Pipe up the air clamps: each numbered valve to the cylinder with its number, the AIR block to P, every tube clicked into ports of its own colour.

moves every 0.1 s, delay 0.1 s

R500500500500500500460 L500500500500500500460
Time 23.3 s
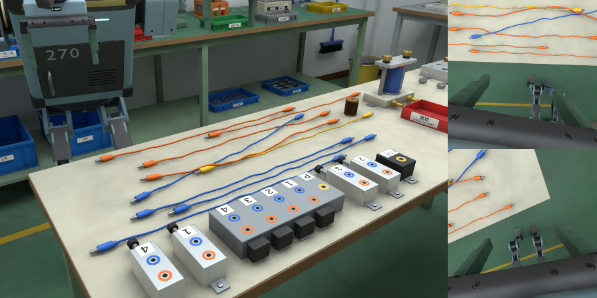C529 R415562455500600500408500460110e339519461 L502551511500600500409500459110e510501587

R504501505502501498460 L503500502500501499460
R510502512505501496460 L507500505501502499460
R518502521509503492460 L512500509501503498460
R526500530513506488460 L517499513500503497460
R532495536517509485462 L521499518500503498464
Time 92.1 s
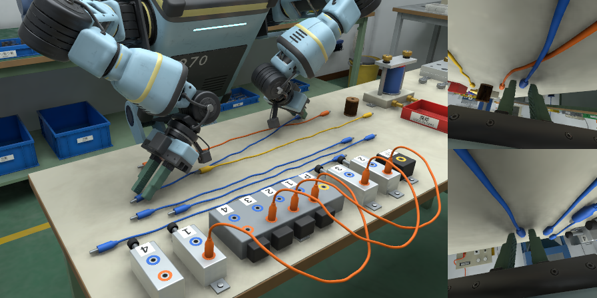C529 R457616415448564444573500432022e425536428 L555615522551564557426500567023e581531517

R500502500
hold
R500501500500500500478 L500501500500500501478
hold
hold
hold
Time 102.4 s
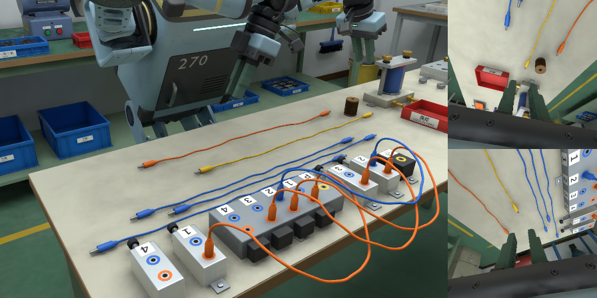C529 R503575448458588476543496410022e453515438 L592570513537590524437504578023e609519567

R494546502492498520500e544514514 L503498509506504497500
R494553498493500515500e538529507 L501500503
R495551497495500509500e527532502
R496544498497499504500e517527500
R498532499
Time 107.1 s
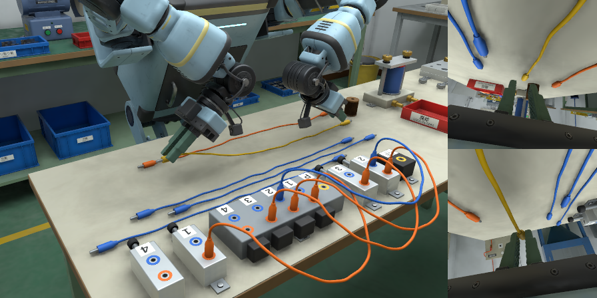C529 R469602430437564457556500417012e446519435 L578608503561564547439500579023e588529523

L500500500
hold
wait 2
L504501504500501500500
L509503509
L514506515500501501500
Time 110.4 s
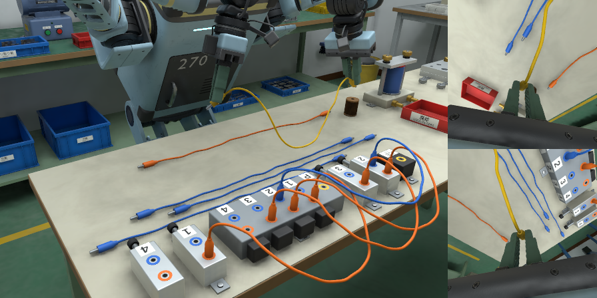C529 R496574442484596477520481404012e430513436 L583582500525597508419516556012e607518563

R532484512503511475500e492513494 L498476486479490514500
R533483511503512475500 L498475485479491514500
R533483511503512475500 L499475484479490513500
R533482511503511474500 L499474485479490513500
R531482511503510475500 L499475486479491513500
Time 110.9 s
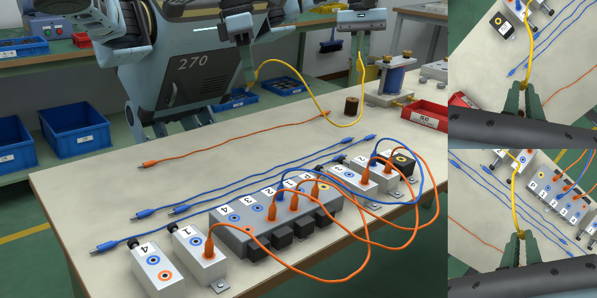C529 R514565448525595482489484402012e427518433 L583568492503595470407513533012e612525579

R528484509503510478500 L499477487481492512500
R524486508502508481500 L500480489484493510500
R519489506502506485500 L500484491488494508500
R514491505502505489500e501497501 L500487494491495506500
R508495502501503494500 L500493496494498503500
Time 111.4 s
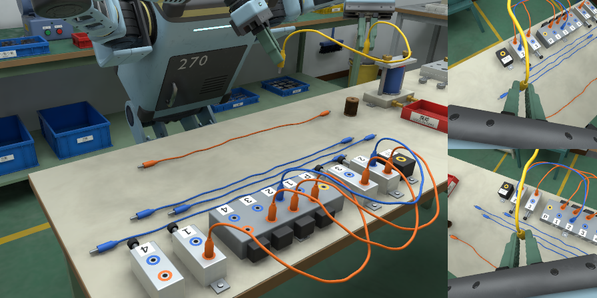C529 R528557453557580479469498405012e427519433 L583556486492580440401502516012e614530589

L500498499
hold
hold
hold
hold
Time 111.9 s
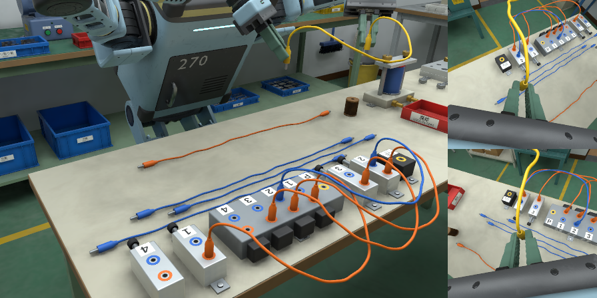C529 R530556454560577479466500406012e427518433 L582555485491576436401500515012e614531590

hold
B498498500
B492492500
R499500501500500499500 B485485500
R497499501 B483482500
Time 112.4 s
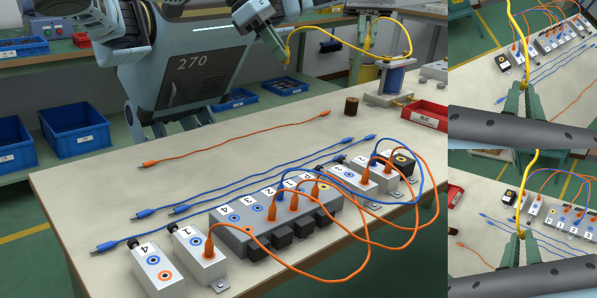C529 R529556454560577479466500406012e425518434 L581555485490576436401500515012e612531591

B487486500
hold
hold
hold
hold
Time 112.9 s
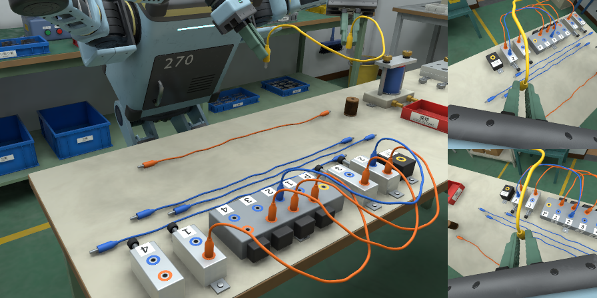C529 R521556455561576479466500406012e417519435 L573555486491576436401500515012e604531592

hold
hold
hold
hold
hold
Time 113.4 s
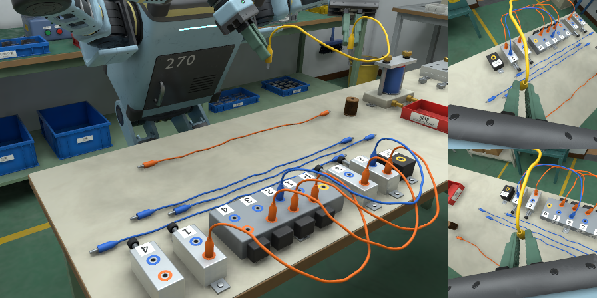C529 R521556455561577479466500406012e418519435 L573555486491576436401500515012e605531592

hold
R504504494 L504504494
R508510487 L508510487
R515519476 L515519476
R522526466 L522527465
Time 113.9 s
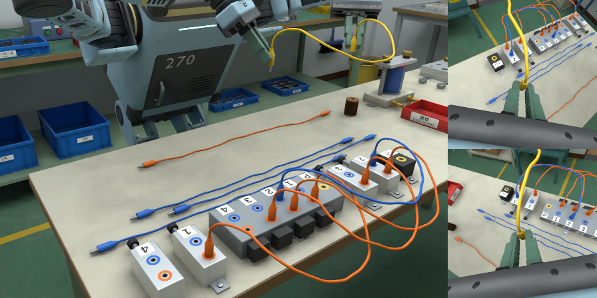C529 R523558453561577479466500406012e419520434 L575557484491576436401500515012e605531590

R526532458500501500500e515520494 L527533458e502508469
R528534455e517520495 L529535455e501510466
R529535454e520522495 L529535454e498512463
R528535455e522523496 L529535454e496516462
R525536459e522522498 L526536458e496516463
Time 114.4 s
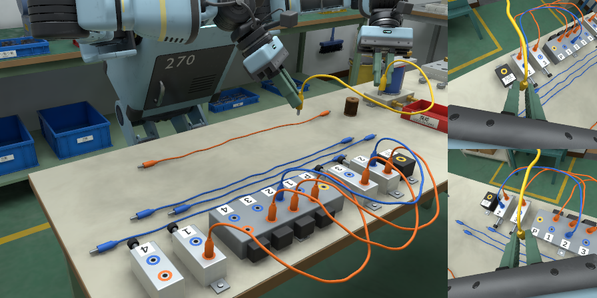C529 R537575431560577479466501406012e428531431 L589574462490577437401499515012e605537573

R522536466499501499500 L522537465499500499500
R514536478 L515536478
R507534489 L508534489
R503528496 L502527496
R501520500 L500520500
